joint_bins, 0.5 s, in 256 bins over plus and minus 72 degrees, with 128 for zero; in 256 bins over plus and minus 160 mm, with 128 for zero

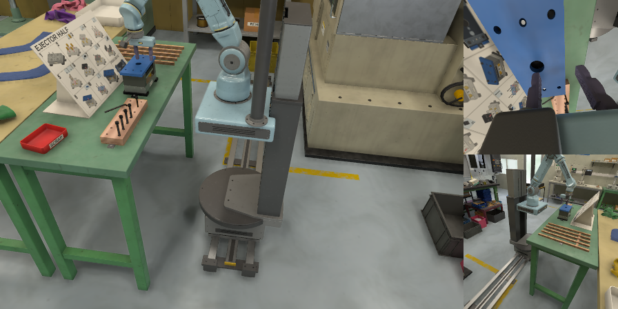R joints 3 23 -2 118 -10 46 70, 484 -38 967, -1 1 -100, -100 -1 1, 50. Torso joints 515. Base. Camera -92 1323 1597, 8 -77 -63, -99 -14 4

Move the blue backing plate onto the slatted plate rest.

128 134 127 132 131 116 131 178 128 128 128 128
